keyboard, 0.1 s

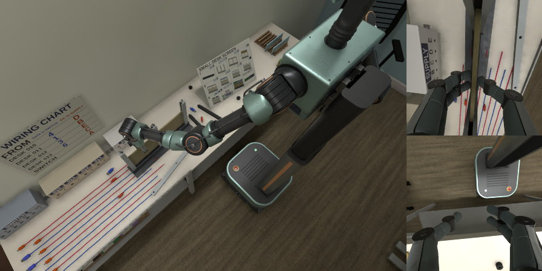R 548 1187 807, 1 100 -7, -75 -4 -66, 45, tips 0 -31 145, 12 30 146, -12 30 146. L -325 1099 464, -4 100 4, 72 6 -69, 9, tips 0 14 145, 12 -12 147, -12 -13 147. Base. Camera 1271, 0 90 44, 100 0 0

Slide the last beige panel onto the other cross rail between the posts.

L> r8 z12
